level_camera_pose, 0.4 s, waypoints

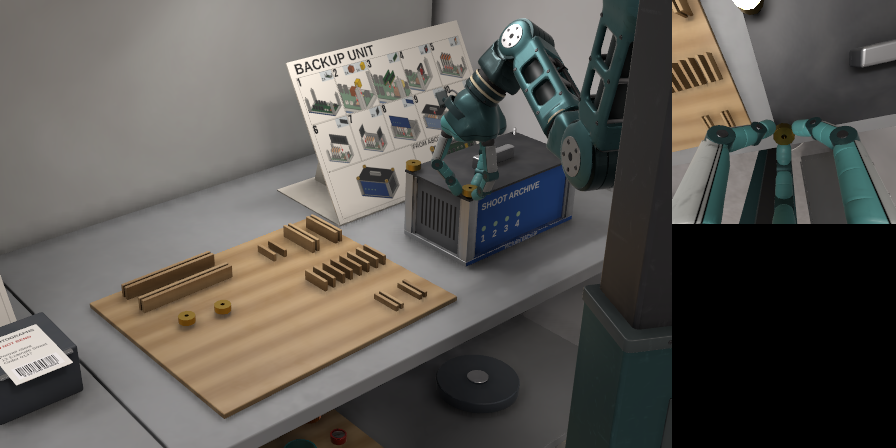R 209 673 1415, 1 100 0, 100 -1 -6, 23, tips 0 -20 151, 17 10 151, -16 9 151. Base. Camera 816, 0 46 89, 100 1 0
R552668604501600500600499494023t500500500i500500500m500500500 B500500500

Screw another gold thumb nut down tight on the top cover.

R552668604500600500594500465005t500514494i482489490m518489490
